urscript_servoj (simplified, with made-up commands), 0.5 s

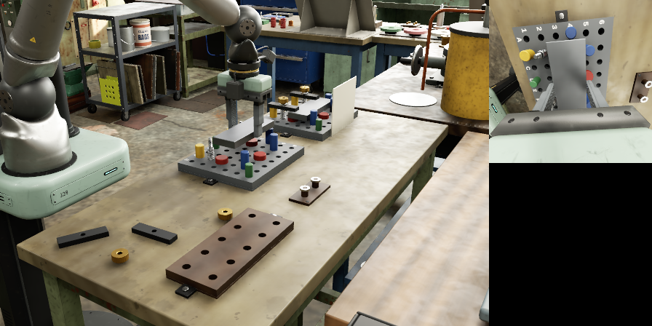R joints -1 25 37 108 -19 53 -42, 446 245 83, 0 0 -100, 100 0 0, 56. Torso joints 462. Base. Camera 1055 -666 483, -51 76 -40, 83 55 -2
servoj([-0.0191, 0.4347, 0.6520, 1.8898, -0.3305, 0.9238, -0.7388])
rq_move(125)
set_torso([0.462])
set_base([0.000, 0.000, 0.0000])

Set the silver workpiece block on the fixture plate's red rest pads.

servoj([-0.0154, 0.4315, 0.6522, 1.8972, -0.3305, 0.9170, -0.7406])
rq_move(149)
set_base([0.000, 0.000, 0.0001])
